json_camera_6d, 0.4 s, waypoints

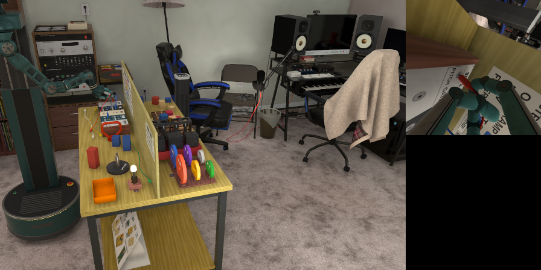R -650 -272 2460, 77 36 53, 55 -79 -26, 10, tips 0 29 103, 3 2 146, -6 3 148. Base. Camera 1792, 3 -89 -45
{"arm": {"position": [-0.650, -0.272, 2.460], "rotation": [-0.328, -0.495, 0.805, 0.550, -0.793, -0.263], "gripper": 0.010, "thumb": [0.000, 0.029, 0.103], "index": [0.003, 0.002, 0.146], "middle": [-0.006, 0.003, 0.148]}, "base": [0.000, 0.000, 0.000]}

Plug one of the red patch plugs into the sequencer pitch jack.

{"arm": {"position": [-0.655, -0.252, 2.468], "rotation": [-0.326, -0.501, 0.802, 0.558, -0.786, -0.264], "gripper": 0.013, "thumb": [0.000, 0.029, 0.103], "index": [-0.008, -0.005, 0.137], "middle": [0.005, -0.002, 0.140]}, "base": [0.000, 0.000, 0.001]}
